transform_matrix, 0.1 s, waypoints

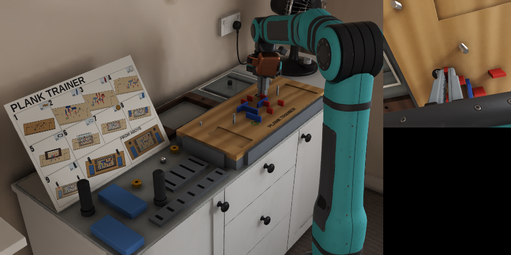R 657 -154 81, 0 0 -100, -91 -41 0, 6. Camera -563 661 792, 79 -35 -50, -42 -91 -3
matrix: 0.413 -0.911 -0.001 0.657 -0.911 -0.413 0.002 -0.154 -0.003 0.000 -1.000 0.081; gripper: 0.006

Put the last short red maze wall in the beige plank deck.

matrix: 0.403 -0.915 -0.004 0.657 -0.915 -0.403 0.003 -0.153 -0.004 0.002 -1.000 0.081; gripper: 0.017
